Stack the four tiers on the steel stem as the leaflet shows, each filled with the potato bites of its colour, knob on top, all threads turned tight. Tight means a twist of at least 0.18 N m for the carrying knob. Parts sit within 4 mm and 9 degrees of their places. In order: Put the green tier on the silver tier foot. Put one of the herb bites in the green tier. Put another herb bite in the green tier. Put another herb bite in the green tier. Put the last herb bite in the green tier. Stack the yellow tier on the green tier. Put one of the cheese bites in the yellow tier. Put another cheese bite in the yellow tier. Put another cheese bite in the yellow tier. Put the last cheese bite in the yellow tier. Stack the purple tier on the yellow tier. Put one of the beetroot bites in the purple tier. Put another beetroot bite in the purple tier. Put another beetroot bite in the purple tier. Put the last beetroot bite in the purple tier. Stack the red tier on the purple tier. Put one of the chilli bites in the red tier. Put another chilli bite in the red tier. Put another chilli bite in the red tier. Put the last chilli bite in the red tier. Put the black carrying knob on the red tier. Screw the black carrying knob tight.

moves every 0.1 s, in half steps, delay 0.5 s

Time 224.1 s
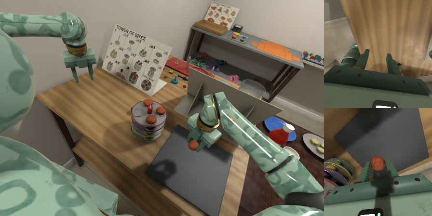C544 R548622331501600500562500422039e585571269 L432609392499600500584500555049e369554357

R404466533
R403468535
R404476537
R408486542
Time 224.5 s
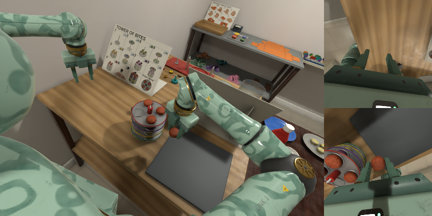C544 R530615338501600500562500422039e579569282 L432609392499600500584500555049e369554357

R433500560
R462514573
R487528558
R498534532
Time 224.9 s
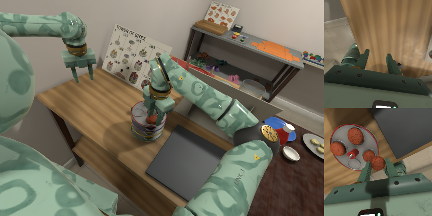C544 R509608345500600500562500422039e566565299 L432609392499600500584500555049e369554357

R503524512 L501498498
hold
hold
hold
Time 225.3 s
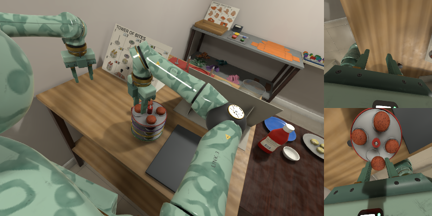C544 R496610359500600499562499422039e549564311 L432609392499600500584500555049e369554357

hold
hold
hold
hold
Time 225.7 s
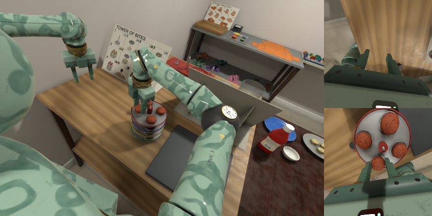C544 R497613361500600500563500422039e549566312 L432609392500600500584500555049e369554357

hold
R498508499
R496516498
R496516498
R498514499
R498510499
R500504500500500500513
hold
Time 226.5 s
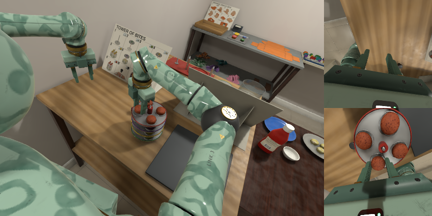C544 R496615361500600500562500422039e549567312 L432609392500600500584500555049e369554357

hold
hold
hold
hold
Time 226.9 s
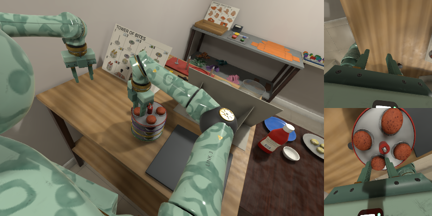C544 R496617361500600500563500422045e549569312 L432609392500600500584500555049e369554357

R500480496 L517506497
R503460488 L538514498
R514452465 L563524498
R528454443 L581530495
R554470435 L593536494
R578486439 L597538494e583512516
R593498455 L599538495
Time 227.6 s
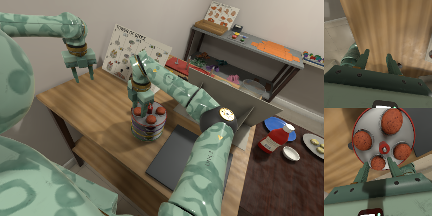C544 R496614361500600500562500422052e549566312 L435610392499600500584500555049e372555358

R602502470 L599538495
R607504478 L597540494
R608504481 L597540496
R605502482 L590544495
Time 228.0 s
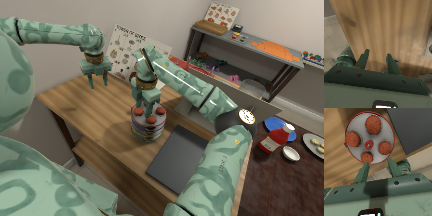C544 R505607349500600501562501422052e562563302 L452617391499600499584501555049e389557362

R605502482 L577548495
R604502484 L552548497
R604504484 L529540498
R606502485 L511522501
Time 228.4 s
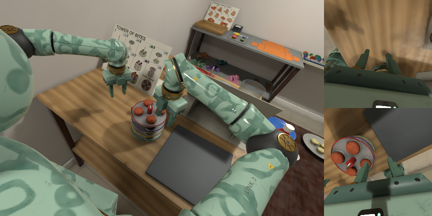C544 R527607343500600500563501422052e575563287 L473626390499600499584501555049e410563363

R604502484
R600502484
R594502486
R576502488
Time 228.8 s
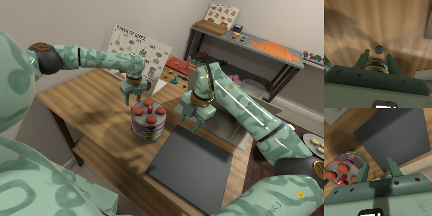C544 R547608340500600500563500422052e581563277 L487635389499600499584501555049e422569360

R552500491
R527498495
hold
R500500500
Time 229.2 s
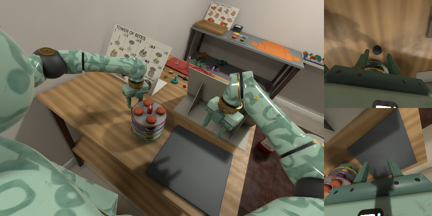C544 R572609336499600500563500422052e586563265 L488638389499600500584501555049e424571360

hold
L498502499
L496516498
L495532498e500512500
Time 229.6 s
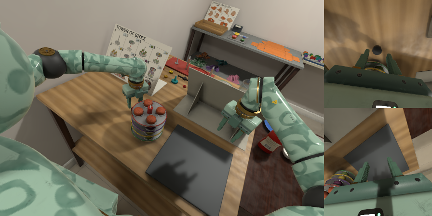C544 R582609334500600500563500422052e586563263 L488638389500600500584500555049e424571360

L496538498
L498534499
L498522499
L498508499
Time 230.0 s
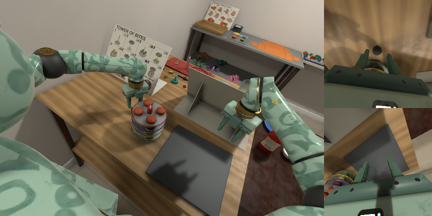C544 R582609335500600500562500422052e586563263 L488639389500600500584500555049e423571360

L500500500
L501500498501500498469
hold
L498498499
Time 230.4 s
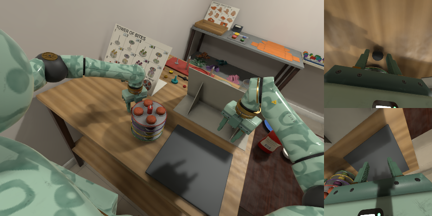C544 R582609335500600500562500422052e586563263 L488647389499600500584501555049e424576360

hold
hold
hold
L500480500
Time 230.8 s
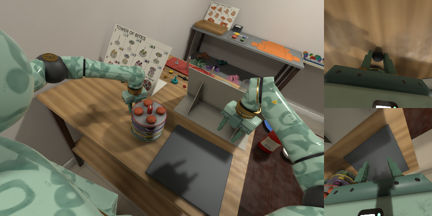C544 R582609335500600500562500422052e586563263 L488647389500600500584500555030e423576360

L500456500
L499430497
L500412496
L500400496499502502500
L502396495499504502500e503438493
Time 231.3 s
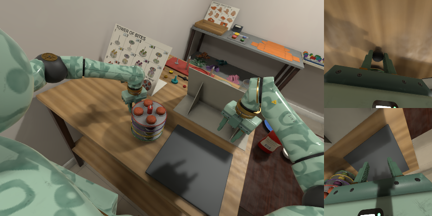C544 R582609335500600500562500422052e586563263 L487647389500600500584500555029e423576360

L508394488499510502500e506438487
L511398481500518500500e510444487
L517414473500526500500
L522438466499532502500
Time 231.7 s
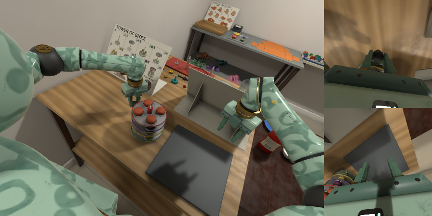C544 R582609335500600500562500422052e586563263 L488633389501600501584499555029e422568360

L525462465499536502500
L527478464500536500500
L525488465500536500500
L523492464498536499500
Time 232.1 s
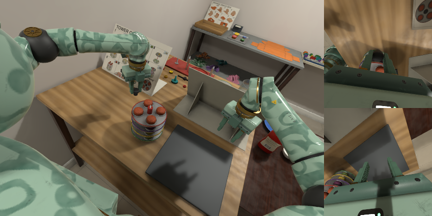C544 R582609335500600500562500422052e586563263 L490609386500600501589499546029e423553358

L525498465498536499500
L525500465500536500500
L525502465500536500500
L526502463500536500500
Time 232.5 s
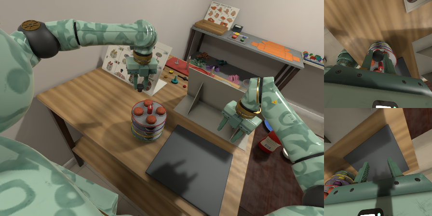C544 R582609335500600500562500422052e586563263 L495601379500600500598500521029e427551356

L525504465500534500500
L521504468500532500500
L516504474500526500500
L512502483500518500500
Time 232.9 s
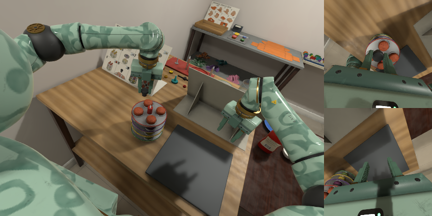C544 R582609335500600500562500422052e586563263 L501601371500600500600500494029e431553354

L507502490
hold
hold
hold
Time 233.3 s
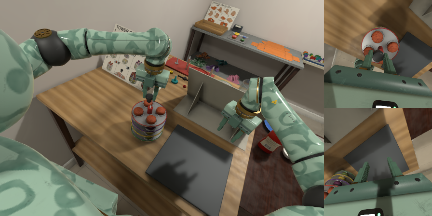C544 R582609335500600500562500422052e586563263 L506602364500600500595500469029e435555353

hold
L498498499
hold
hold
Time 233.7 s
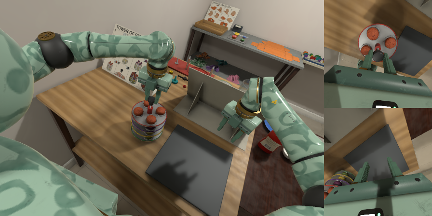C544 R582609335500600500562500422052e586563263 L507602363500600500593500464029e436555352

hold
L500502500
L499506502
L499510502
L497510501
L498510499
L498510499e499502502
L498512499e497498501
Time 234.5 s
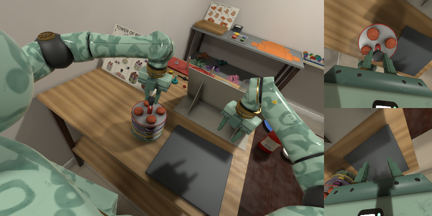C544 R582609335500600500562500422052e586563263 L507603363500600500593500464029e436556352

L500514500e497504501
R498498499
hold
hold
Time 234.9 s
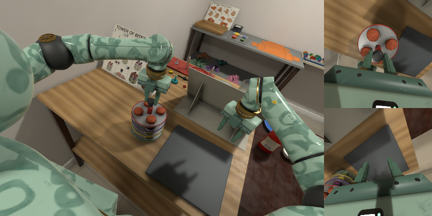C544 R582609335500600500562500422052e586563263 L507605363500600500593500464029e436557353

L498504499500502500519
hold
hold
hold
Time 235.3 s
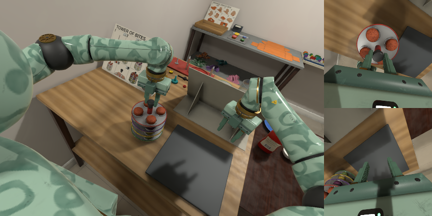C544 R582609334500600500562500422052e586563263 L507607363500600500593500464029e436557353

hold
hold
L500496500502458501508
L500494500502416501500
L501494498501402498500
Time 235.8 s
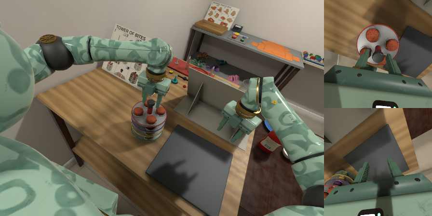C544 R582609335500600500562500422052e586563263 L507607363500600500593500463048e436558353

L499494497501402498500
L498496499500400500500
L500498500500400500500e502466486
L500498500501402498500
L498496499501402498500
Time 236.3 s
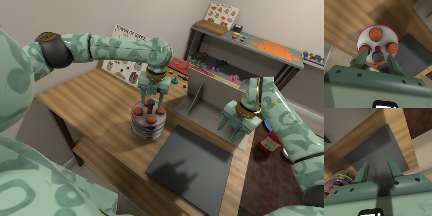C544 R582609335500600500562500422052e586563263 L507607363500600500600500502056e436554352

L498498499499402497500e499490497
L498500499498402499500e501504503
L498500499500402500500e500508504
L501498498500408500500
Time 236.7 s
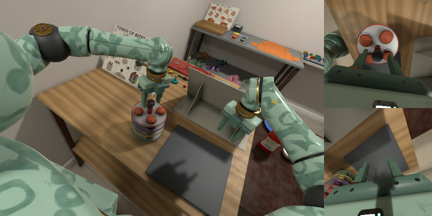C544 R582609335500600500562500422052e586563263 L507606363500600500572500569056e436547350

L499498497500442500500
L500498500
L498500499500498500500
L498500499
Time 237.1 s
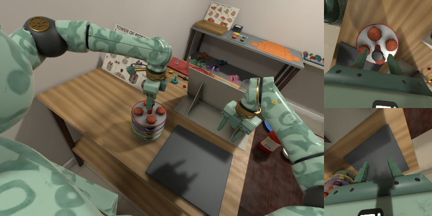C544 R582609335500600500562500422052e586563263 L507606363500600500507500600056e436546349

L498498499500494500500
L499498497501458498500e498502504
L499500497501422498500e498506505
L497502497500406500500e500500500
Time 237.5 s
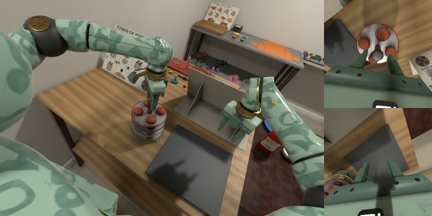C544 R582609335500600500562500422052e586563263 L507606363500600500472500596056e436545349

L499502497500402500500e501498498
L499500497501402498500e499500502
L499498497501400498500e498496499
L498500499500400500500e503500499
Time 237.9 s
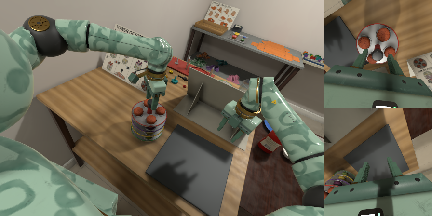C544 R582609335500600500562500422052e586563263 L507606363500600500452500588056e436545349

L500498500500402500500e503502499
L501500498501402498500
L500500500501402498500
L500498500501402498500
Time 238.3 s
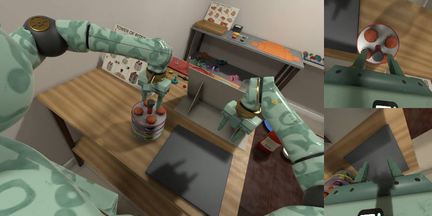C544 R582609335500600500562500422052e586563263 L507607362500600500406500533056e436545349

L500498500501408498500
L500498500501442498500
L499498497500478500500
hold
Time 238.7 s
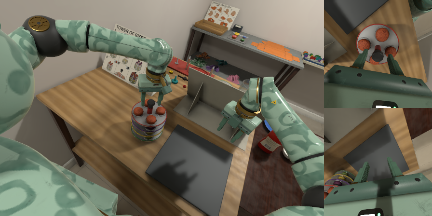C544 R582609335500600500562500422052e586563263 L507607363500600500408500460056e437543348

hold
L500500500500502500462
hold
hold
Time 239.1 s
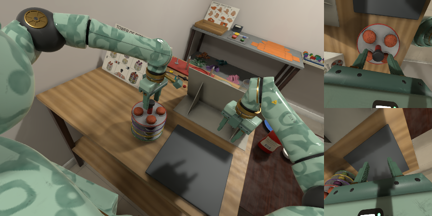C544 R582609335500600500562500422052e586563263 L507607363500600500442500419056e438540345

L498498499
L498498499500508500500
L498500499500544500500
L498500499500584500500
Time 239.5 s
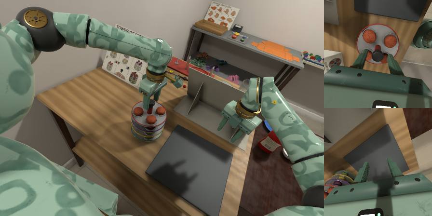C544 R582609335500600500562500422052e586563263 L507607363500600500442500419032e438540345

L498502499500602500500
L498502499499604502500
L498502499499604502500
L498502499499606502500
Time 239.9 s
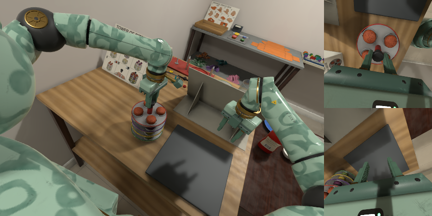C544 R582609335500600500562500422052e586563263 L507607363500600500440500420030e438540345

L498502499499606502500
L498502499499606502500
L498502499501606503500
L498502499501606503500
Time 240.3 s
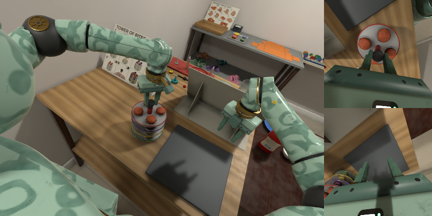C544 R582609335500600500562500422052e586563263 L507607363500600500401501487030e435547350

L500502500501606503500
L500502500501606503500
L500502500501606503500
L500502500501606503500
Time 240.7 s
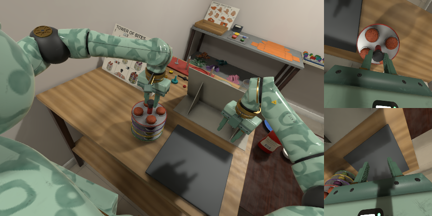C544 R582609335500600500562500422052e586563263 L507607363501600500421501562030e435555353

L500502500502606501500
L501502498502604501500
L501500498502606501500
L501500498502606501500
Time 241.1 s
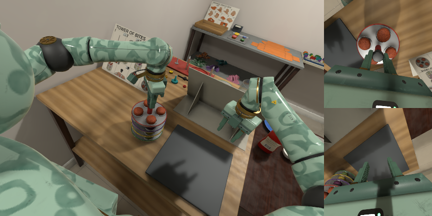C544 R582609335500600500562500422052e586563263 L507607363501600499479501598030e435560354

L499500497500606500500
L499500497500606500500
L499500497500606500500
L499500497500606500500e503506497
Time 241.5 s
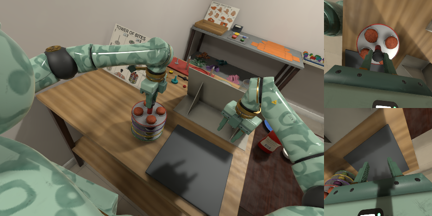C544 R582609335500600500562500422052e586563263 L507607363500600499555501584030e437566354

L499500497500606500500e500496500
L499500497499604502500e501500498
L499500497499604502500e500498500
L499498497500598500500
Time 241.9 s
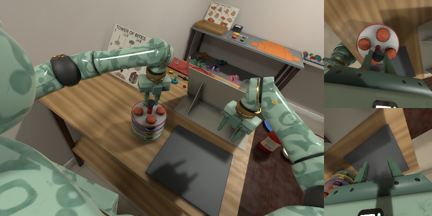C544 R582609335500600500562500422052e586563263 L507607363500600500598500519030e439572353

L498498499500562500500
Le500496500
hold
L498498499500500500500
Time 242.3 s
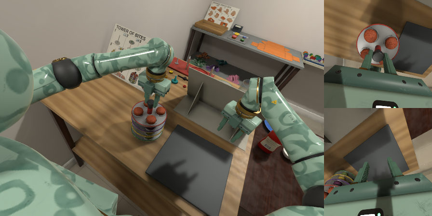C544 R582609335500600500562500422052e586563263 L507607363500600500583500444030e439573353

hold
L498498499500500500518
hold
hold
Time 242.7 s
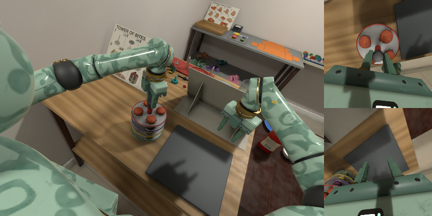C544 R582609335500600500562500422052e586563263 L507607363500600500548500412030e439574352

hold
L499500497
hold
hold
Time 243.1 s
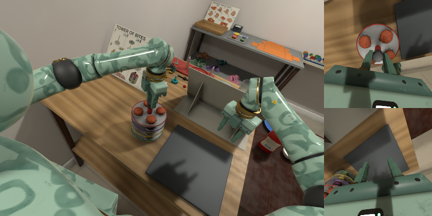C544 R582609335500600500562500422052e586563263 L507607363501600500548500412036e439574353

hold
L500498500500454500500
L500498500500410500500
L500496500500394500500
L500496500500392500500
L498498499500392500500
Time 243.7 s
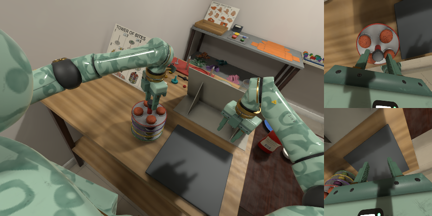C544 R582609335500600500562500422052e586563263 L507607363500600500548500412048e439574353

L497498501501392498500
L498498499501392498500
L498498499500392500500
L498498499500392500500
